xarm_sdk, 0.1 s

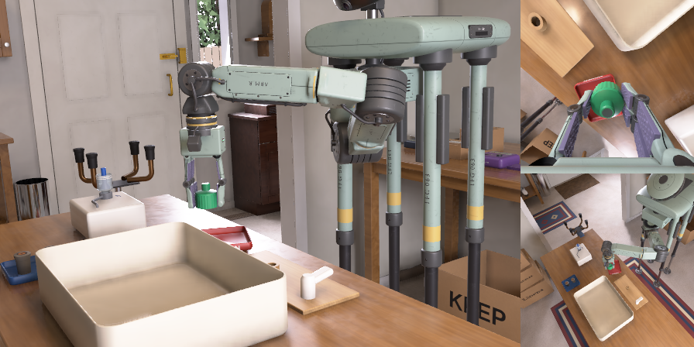R 677 -47 120, 0 0 -100, 61 -79 0, 45. Base. Camera 1446 932 426, -67 -71 -20, -72 69 -5
arm.set_servo_cartesian([677.0, -47.5, 120.1, 180.0, 0.0, 37.9])
arm.set_gripper_position(320)
base.move(0.0, 0.0, 0.0)

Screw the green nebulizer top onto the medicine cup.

arm.set_servo_cartesian([681.2, -98.3, 136.1, 180.0, 0.0, 44.9])
arm.set_gripper_position(281)
base.move(0.1, 0.0, 0.0)
